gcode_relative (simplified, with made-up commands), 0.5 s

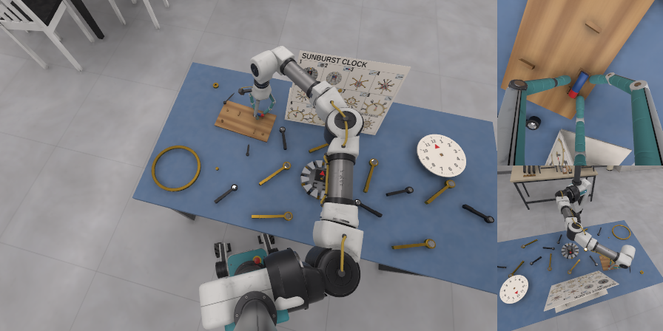R 729 -201 840, 0 0 -100, 84 -54 0, 37, tips 0 -25 199, 22 12 199, -21 12 199. Base. Camera 140 -19 1754, 35 -8 -93, -22 -98 0

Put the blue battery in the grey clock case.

G91 G1 X0.4 Y0.1 Z-0.6 A0.0 B0.0 C0.0 S11.4
M100 (thumb) 0.0 15.5 0.0
M100 (index) -11.8 -6.2 0.2
M100 (middle) 12.6 -7.4 0.3
